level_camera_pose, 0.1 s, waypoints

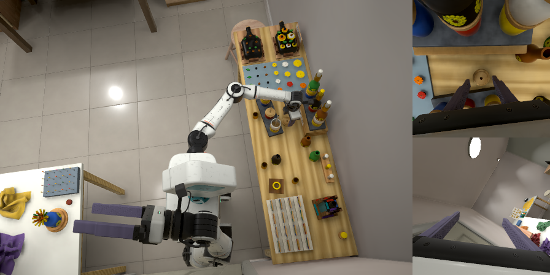R -330 671 62, -97 -24 8, -20 91 36, 128. L 299 1643 680, 0 100 0, 24 0 -97, 66. Base. Camera 1694, -10 94 33, 99 10 0
R418668265403476508480591536128 L575911420500600500524500403066 B500500500

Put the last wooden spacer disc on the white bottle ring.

L575915420500600500523500403066
